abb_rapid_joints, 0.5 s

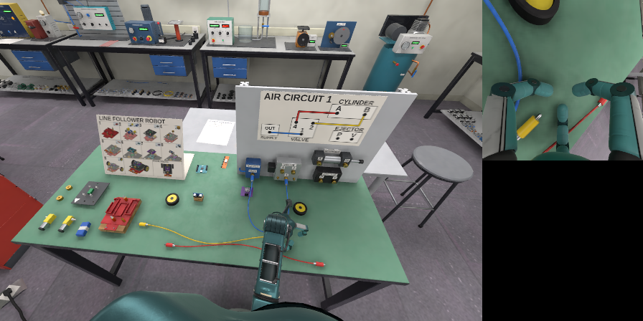R joints -27 3 105 -5 -72 128, 471 97 9, 36 -46 -81, -43 -85 30, 34, tips 0 -25 136, 22 13 136, -22 13 137. Torso joints 716. Base. Head 41 46. Camera 91 53 772, 53 45 -72, 65 -76 0
MoveAbsJ [-27.4,2.8,104.9,-4.9,-72.1,128.0], vmax, fine, tool0;
g_MoveTo 33.9;
Set_thumb [0.0,-25.0,136.4];
Set_index [22.0,12.7,136.4];
Set_middle [-21.9,12.6,136.6];
Set_torso [715.6];
Set_base [0.0,0.0,0.0];
Set_head [40.6,45.9];

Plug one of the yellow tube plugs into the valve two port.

MoveAbsJ [-38.5,1.9,105.2,-11.5,-73.1,139.0], vmax, fine, tool0;
g_MoveTo 16.5;
Set_thumb [0.0,-17.1,133.9];
Set_index [12.6,6.9,132.2];
Set_middle [-11.9,7.5,132.0];
Set_base [0.2,0.0,0.0];
